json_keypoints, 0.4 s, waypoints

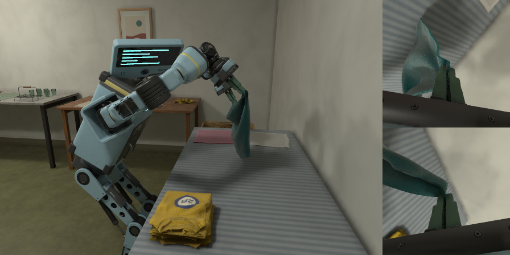R 627 -200 1212, 72 -8 -69, 66 -20 72, 3. L 599 139 1095, 54 -15 -83, 82 33 47, 3. Base. Camera 609 -1327 1388, -16 94 -29, 99 16 -1
{"right": {"points": [540.0, -190.6, 1294.4, 619.1, -198.1, 1203.8, 634.2, -202.7, 1220.2]}, "left": {"points": [534.2, 156.1, 1194.3, 608.1, 142.5, 1100.1, 589.5, 134.9, 1089.3]}, "base": [0.0, 0.0, 0.000]}

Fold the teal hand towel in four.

{"right": {"points": [540.3, -208.2, 1262.5, 623.3, -211.1, 1175.3, 636.3, -214.7, 1190.1]}, "left": {"points": [559.5, 180.7, 1229.6, 622.3, 172.6, 1127.2, 604.6, 169.1, 1118.6]}, "base": [0.1, -0.2, 0.000]}
